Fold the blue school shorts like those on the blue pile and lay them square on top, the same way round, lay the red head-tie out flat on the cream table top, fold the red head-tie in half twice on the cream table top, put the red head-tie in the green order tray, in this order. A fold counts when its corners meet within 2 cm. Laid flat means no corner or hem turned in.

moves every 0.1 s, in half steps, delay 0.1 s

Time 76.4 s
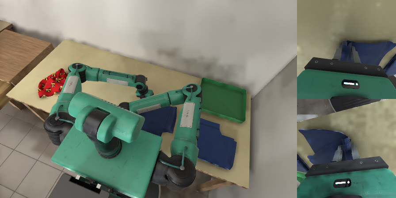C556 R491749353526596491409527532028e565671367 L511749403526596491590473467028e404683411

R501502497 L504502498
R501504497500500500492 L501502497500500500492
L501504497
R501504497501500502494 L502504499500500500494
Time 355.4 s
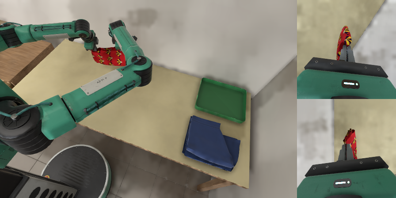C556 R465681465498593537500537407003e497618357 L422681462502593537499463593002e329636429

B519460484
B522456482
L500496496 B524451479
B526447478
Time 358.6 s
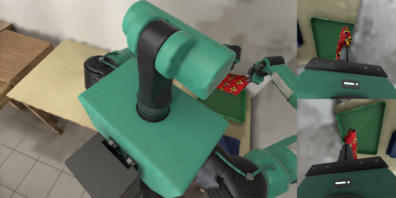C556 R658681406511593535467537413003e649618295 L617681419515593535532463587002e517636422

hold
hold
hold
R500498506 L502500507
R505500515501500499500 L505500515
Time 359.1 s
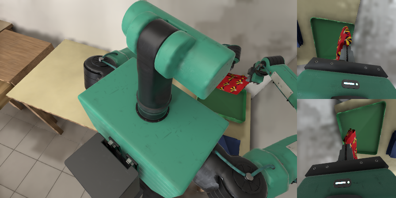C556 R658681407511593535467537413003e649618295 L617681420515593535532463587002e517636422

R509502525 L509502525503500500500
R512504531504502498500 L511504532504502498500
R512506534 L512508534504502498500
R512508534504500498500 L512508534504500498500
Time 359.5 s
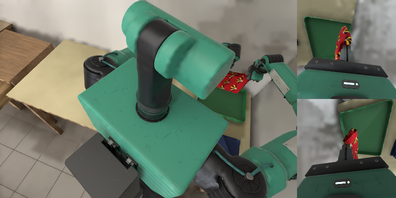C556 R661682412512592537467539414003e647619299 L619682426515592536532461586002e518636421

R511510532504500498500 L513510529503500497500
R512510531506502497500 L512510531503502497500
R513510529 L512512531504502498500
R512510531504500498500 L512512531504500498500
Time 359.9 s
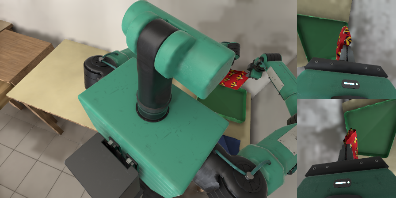C556 R664685420513591539467541415003e644622306 L623685433516591538532459585002e520636420

R512514531504500498500 L512514531504500498500
R512516531506500497500 L512516531504500498500
R512518531 L512518531504500498500
R512520528506500497500 L512520531506500497500
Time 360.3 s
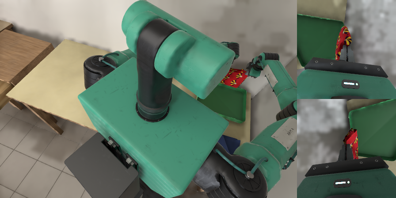C556 R667689427514590542468544416003e639624313 L626689440517590540531457584002e522636418

R509522522 L510522524506500497500
R508524518504502498500 L506526517504500498500
R503526511 L503528511
R500528506503500497500 L500530508
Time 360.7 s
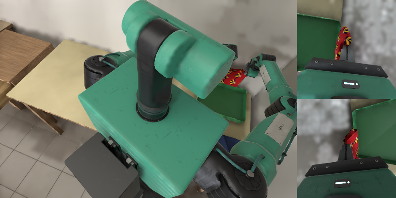C556 R670695432515589544468546417003e633628320 L629695445518589543531454583002e525638415

R499528501 L499530504
R497528500 L497528500
R497520500 L497522500
R497512497 L497514500
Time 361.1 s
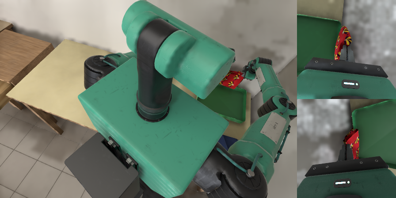C556 R670701434515588545468547418003e629632323 L629701446518589543531454583002e526641412

R496506496 L497506497
hold
hold
hold
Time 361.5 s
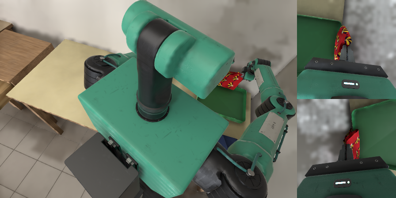C556 R671703434515588545468547418003e628633324 L629703446518589543531454583002e527642412

hold
hold
R496494496 L497496497
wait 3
R496496496
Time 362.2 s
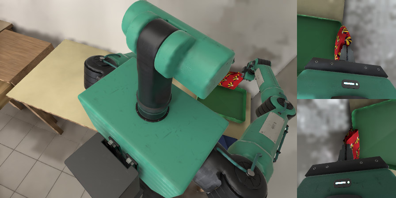C556 R671703434515588545468547418003e628633324 L629703446518589543531454583002e527642412

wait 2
R494502492 L497502494
R493508487 L494508489501500499500
R491512480 L494514483e501504496
R492514476 L491516480
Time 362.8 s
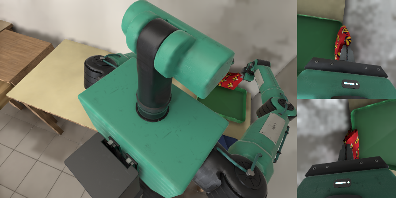C556 R670704433515588545469547418003e630634322 L629704445518588543531453583002e526643412

R491516475 L490516479
R489516473499500501500 L488516478
R487514473 L490516476
R488514472 L488514475
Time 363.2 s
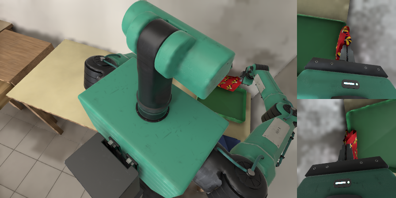C556 R669708428515588544468547418003e634635317 L628708441518588543530453583002e525644412

R488514472 L488514472
R488512472 L488512472
R488512472 L488512472
R488512472 L487514473
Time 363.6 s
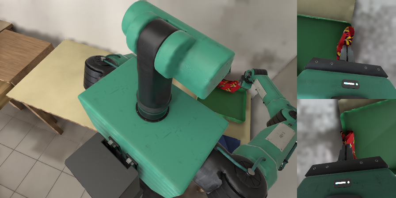C556 R667712422515588544468547417003e638636311 L626712436518588543530453583002e523647412

R489514473 L488514475
R488514475 L490514476
R490516476 L490516476
R488516475 L488518475
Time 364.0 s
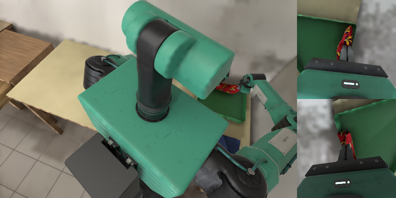C556 R665715417515588544468547417003e640638305 L624715430518588543530453583002e521650412

R488518475 L488518475
R490516476 L490516476
R488516478 L490518476
R490518476 L490518476
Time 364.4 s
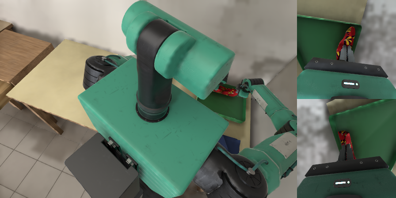C556 R663720412515589544468547417003e642639300 L622719425518588544530453583002e520653411

R490518476 L488518478
R490518476 L490518479
R491520478 L490520479e504506493
R490520479 L490518476500502500500
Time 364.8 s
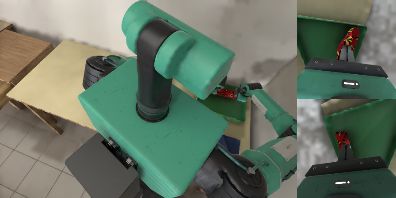C556 R661723407515588544468547417003e644641296 L620724421518588544530453583002e519656410

R490518479 L491518478
R490518479 L490520479
R490516479 L490518482
R492514482 L491514483
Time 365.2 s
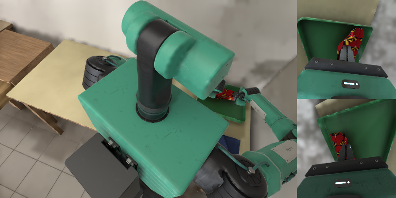C556 R660728403515588544468547417003e644643293 L619728416518588543531453583002e519658409

R493510487 L493510487
R493506493 L494508492
R496502496 L496504496
hold
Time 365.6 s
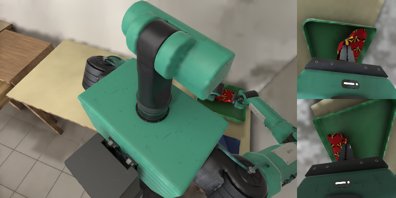C556 R659732400515588544468547417003e644644291 L618732413518588543531453583002e518660408

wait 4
R497498500
hold
R497498500
hold
hold
R496502499 L497502497
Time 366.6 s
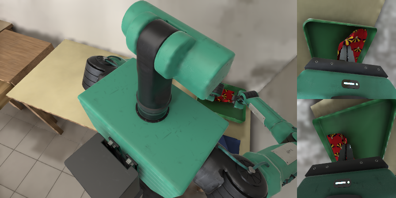C556 R659732400515588544468547417003e644644291 L618732413518588543531453583002e518660408

R496506496 L496506493
R496510490 L496510490
R495514487501500499500 L495514487
R494516486 L494516486
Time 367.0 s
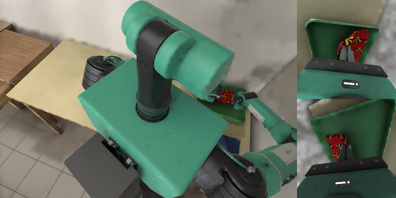C556 R658734398515588544468547417003e644645290 L617734412518588543531453583002e518661407

R494516486 L494516486
R495514487 L494516486
R494514486 L494516486
R494516486 L495516487
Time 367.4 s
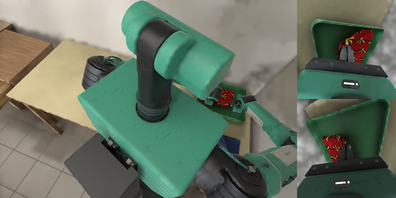C556 R658738396515588545469547418003e644647289 L617738408518588543531453583002e519663405

R494518486 L494516486
R494516486 L494516486
R494514486 L494516486
R493512485 L494514483
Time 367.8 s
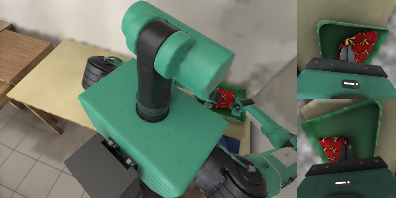C556 R657742393515588545469547418003e644649287 L616742406518588543531453583002e519665403

R492510482 L494510483
R494508483 L494508483
R493504485 L493506485
R493502487 L493502487
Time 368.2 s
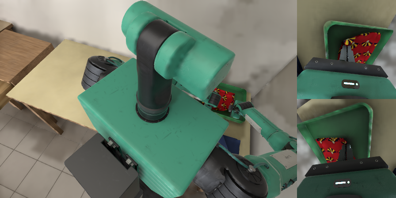C556 R656745389515588545469547418003e644650284 L615745402518588543531453583002e519667401

R496500490 L494500492
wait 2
L497498500
hold
R497498500500500500513 L497498500500498500514
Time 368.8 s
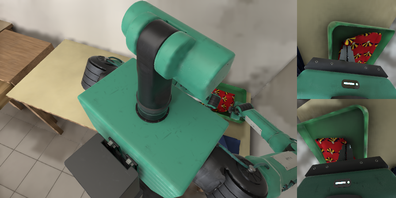C556 R656745388515588545468547418003e644650283 L615745401518588543531453583002e519668401

hold
hold
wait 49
R496496499 L496496499
R496492496 L496494496
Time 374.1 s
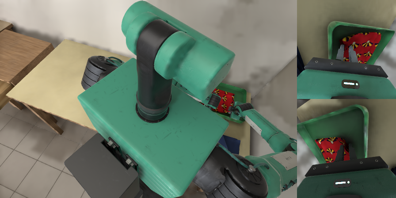C556 R656746388515588545468547418016e644650283 L615745401518588544530453583016e519668400

R496488493 L497490494
R494486492 L496486493
R496484490 L494482492
R494480492 L494480492e502490507
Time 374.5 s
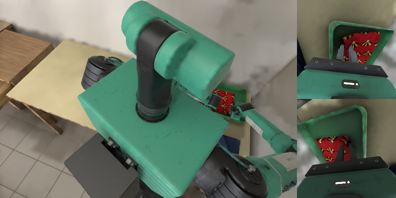C556 R656744387515588545468547418016e645650281 L615744400518588544530453583016e518668401

R494478492 L496480490e504488507
R494480492 L494480492
R496482493 L494482492
R496488496 L496488496
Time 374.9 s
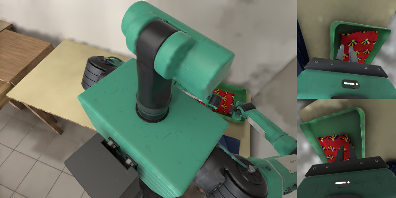C556 R655740385515588545468547418016e647647278 L614740398518588544530453583016e518666403

R496494499
hold
R497498500
hold
hold
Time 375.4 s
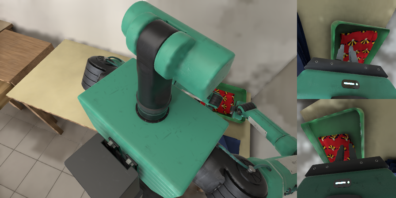C556 R655739384515588545468547418016e647647278 L614739397518588544530453583016e518665403

R497490500497494497524 L497486500499500501540
R500484503494488494500 L494474500496500502540
R500478506490480493500e505472527 L493462502493500504540
R500476508486474492500e504470531 L487456502492500506524
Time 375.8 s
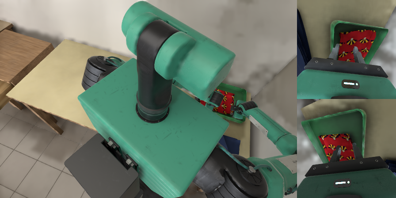C556 R655737385515589543475545415040e648645278 L613735397517589542531455584057e518664404

R502480510488472489500e501478528 L484452502492502506500
R500490506491472489500 L479456502492502506500
R502494504493472487500 L475458501492502506500
R502494504494470489500 L470458499490504504500
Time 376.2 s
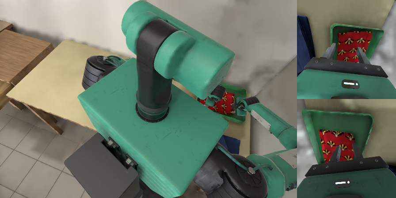C556 R656734387513591538497539408040e648640283 L610726398513592536534462586070e516661409

R500494506494470489500 L463460504490504504500
R500494506494470489500 L459464502490502504500
R500496506494470489500 L458464501492502503500
R502496507494470489500 L455464501493502504500
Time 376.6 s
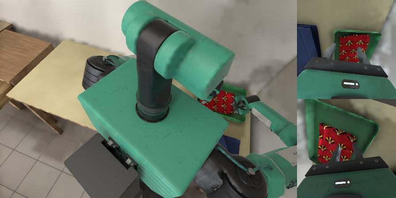C556 R657733388512592537522534409040e648638286 L602718398511595529537469588070e510658415

R500496506494470489500 L455466501492504506500
R502496504495470487500 L453468500490504504500
R500498503495470487500 L456470500490502504500
R499498504494470489500 L456470500492502506500
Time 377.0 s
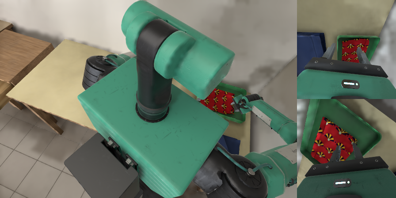C556 R657733389512592536545527415040e648637288 L593711398509597522540476588070e502656421

R500498506495470487500 L458472498493504504500
R502498504495470487500 L458474498494504503500
R500498503497470489500 L458474498494504503500e471486519
R500496503497470489500 L458474498494504503500
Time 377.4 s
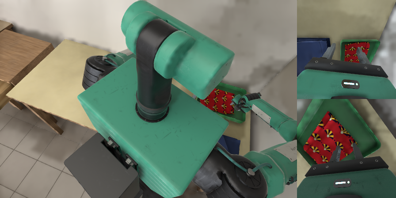C556 R658733390512593535565519427040e648636290 L584705398507598517543482588070e495654425

R500498503497470486500 L457476495494504503500
R500498506497470486500 L456478494494504503500
R499500504497470489500 L455478495494504503500
R500500503497472489500 L455480495494504503500
